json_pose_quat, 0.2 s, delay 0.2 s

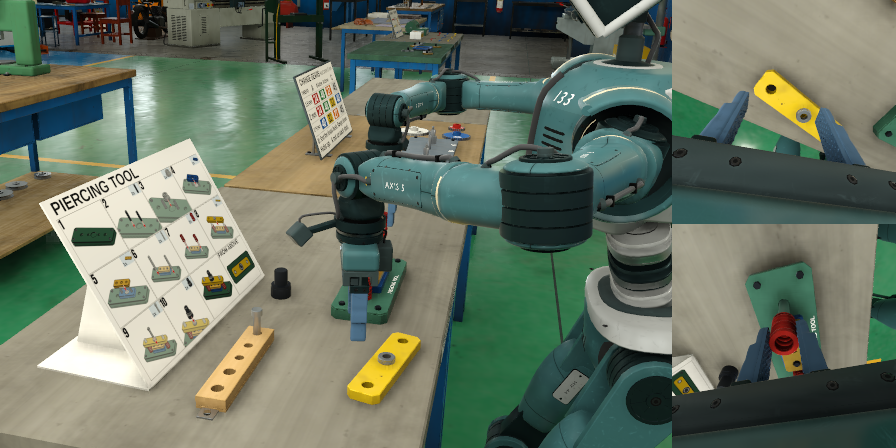R 418 -73 123, 0 0 -100, -100 -1 0, 27. L 379 323 112, -1 1 -100, 26 -97 -1, 74. Base. Camera 205 1199 574, 22 -92 -34, -97 -24 3
{"right": {"position": [0.418, -0.073, 0.123], "rotation": [0.000, 0.709, -0.705, -0.001], "gripper": 0.027}, "left": {"position": [0.379, 0.323, 0.112], "rotation": [0.007, -0.991, -0.131, 0.003], "gripper": 0.074}, "base": [0.000, 0.000, 0.000]}

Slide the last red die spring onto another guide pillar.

{"right": {"position": [0.418, -0.073, 0.103], "gripper": 0.000}}
